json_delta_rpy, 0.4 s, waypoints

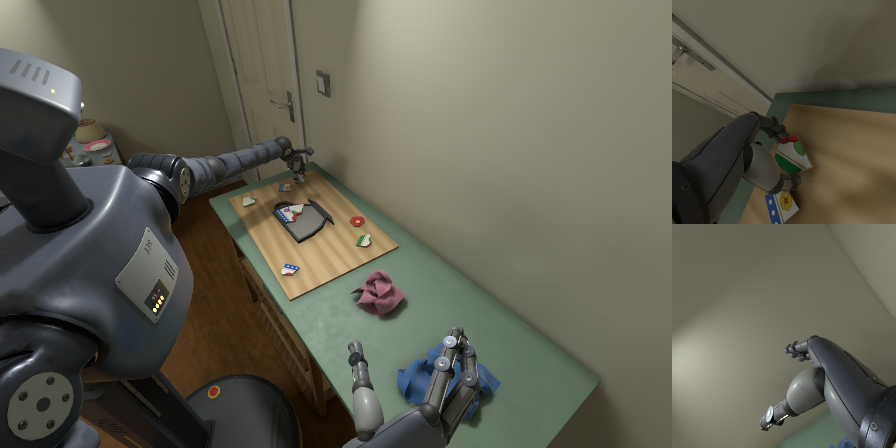R 499 -191 1255, 23 97 -5, 89 -19 41, 96, tips 15 -12 123, 21 106 124, 4 106 125, -13 107 122, -28 104 102. L 301 847 839, 0 0 -100, -21 -98 0, 55, tips 15 -11 125, 24 -81 125, 6 -81 125, -10 -41 59, -22 -41 53. Camera 425 -370 1594, 2 76 -65, 100 -5 -3

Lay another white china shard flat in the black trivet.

{"right": {"position": {"x": -0.4, "y": -0.3, "z": 0.1}, "rotation": {"roll": 0.0, "pitch": 0.0, "yaw": -0.1}}, "left": {"position": {"x": 6.6, "y": -30.4, "z": 13.8}, "rotation": {"roll": -0.7, "pitch": 0.2, "yaw": -24.4}, "grip": 0.42, "thumb": {"thumb_x": 0.3, "thumb_y": -4.9, "thumb_z": -0.1}, "index": {"index_x": -0.4, "index_y": 3.5, "index_z": -0.3}, "middle": {"middle_x": 0.1, "middle_y": 1.7, "middle_z": -0.5}, "ring": {"ring_x": -0.1, "ring_y": -0.1, "ring_z": -0.1}, "little": {"little_x": 0.3, "little_y": 0.0, "little_z": -0.1}}}
